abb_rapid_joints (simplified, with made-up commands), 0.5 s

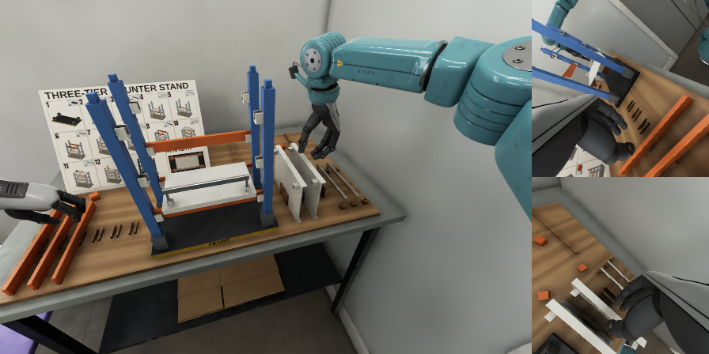R joints 124 29 -114 61 -77 94 -62, 630 -265 986, 0 45 -89, 0 -89 -45, 27, tips 16 26 124, 22 68 125, 5 68 125. L joints 93 54 -78 70 117 -66 -85, 626 316 911, 34 0 -94, -4 100 -2, 25, tips 15 -27 124, 22 -67 126, 4 -67 125. Torso joints 214. Base. Head -16 38. Camera 192 -24 1280, 76 -22 -61, -27 -96 0
T_ROB_R: MoveAbsJ [124.0,29.2,-113.5,61.0,-76.5,93.8,-62.5], v10, fine, tool0;
T_ROB_R: g_MoveTo 27.3;
T_ROB_R: Set_thumb [15.6,25.9,124.3];
T_ROB_R: Set_index [21.6,68.3,125.1];
T_ROB_R: Set_middle [4.6,68.2,125.0];
T_ROB_L: MoveAbsJ [93.4,54.0,-77.7,70.3,116.6,-66.1,-84.7], v10, fine, tool0;
T_ROB_L: g_MoveTo 25.2;
T_ROB_L: Set_thumb [15.4,-26.6,124.1];
T_ROB_L: Set_index [21.5,-66.9,125.6];
T_ROB_L: Set_middle [4.0,-66.7,125.1];
Set_torso [213.8];
Set_base [0.0,0.0,0.0];
Set_head [-15.9,37.9];

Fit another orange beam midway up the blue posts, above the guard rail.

T_ROB_R: MoveAbsJ [124.3,29.3,-113.5,61.2,-76.5,93.9,-62.4], v10, fine, tool0;
T_ROB_R: Set_thumb [15.3,25.8,124.5];
T_ROB_R: Set_index [21.6,68.4,125.1];
T_ROB_L: MoveAbsJ [90.9,52.7,-78.5,66.9,117.7,-65.8,-91.3], v80, fine, tool0;
T_ROB_L: g_MoveTo 25.4;
T_ROB_L: Set_thumb [15.7,-27.1,124.4];
T_ROB_L: Set_index [21.5,-66.8,125.6];
T_ROB_L: Set_middle [4.0,-66.2,124.6];
Set_torso [212.4];
Set_base [-0.1,0.0,0.0];
